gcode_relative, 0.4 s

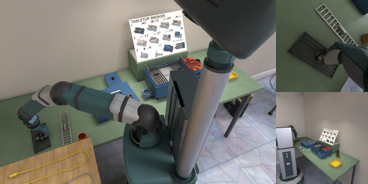R 691 -205 20, 57 20 -80, -75 -27 -60, 0, tips 39 62 113, 20 48 122, 5 41 112. Base. Camera 100 440 960, -3 -72 -69, -100 7 -3

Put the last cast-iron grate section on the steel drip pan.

G91 G1 X-0.7 Y-0.4 Z7.1
M100 (thumb) 0.0 -1.0 0.2
M100 (index) 0.0 -1.0 -0.9
